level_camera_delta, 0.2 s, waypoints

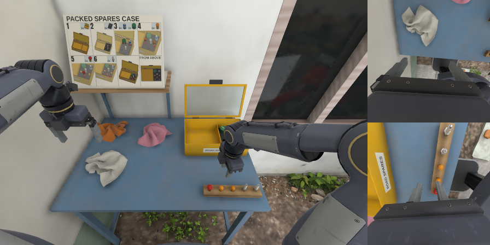R 176 571 351, 2 100 3, 17 2 -99, 36. L -344 384 355, 0 100 0, 100 0 1, 110. Base. Head 0 41. Camera 697, 0 66 75, 100 0 0

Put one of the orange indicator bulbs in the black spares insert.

R486507468498517502500 L500500500500501500500 B500500500
